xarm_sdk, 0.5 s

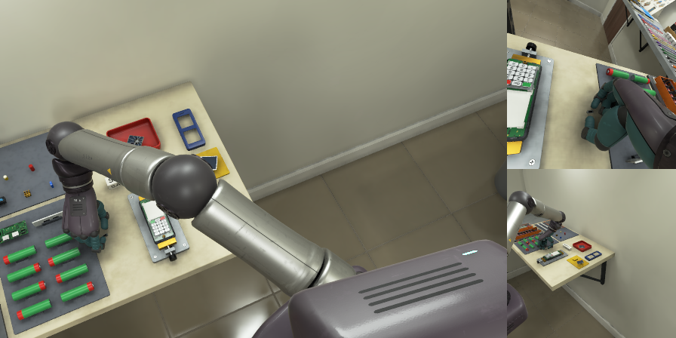R 522 274 -1, -8 -12 -99, -81 59 0, 7, tips 18 31 106, 18 63 108, 6 43 74, -10 40 66, -21 39 60. Base. Camera -17 304 1089, 39 -31 -87, -58 -81 3
arm.set_servo_cartesian([521.9, 274.5, -1.2, -179.8, -8.5, -126.1])
arm.set_gripper_position(59)
arm.move_thumb(17.7, 31.2, 106.4)
arm.move_index(18.0, 62.5, 107.8)
arm.move_middle(6.5, 43.1, 73.9)
arm.move_ring(-10.3, 39.9, 66.1)
arm.move_little(-21.4, 39.1, 59.8)
base.move(0.0, 0.0, 0.0)

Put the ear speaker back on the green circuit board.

arm.set_servo_cartesian([522.3, 274.7, 5.9, -179.8, -8.6, -144.9])
arm.set_gripper_position(60)
arm.move_thumb(17.8, 31.2, 106.7)
arm.move_index(18.0, 61.6, 107.7)
arm.move_middle(5.6, 43.2, 73.9)
arm.move_ring(-10.4, 39.9, 66.3)
arm.move_little(-20.8, 39.1, 59.6)
base.move(-0.1, 0.0, 0.0)
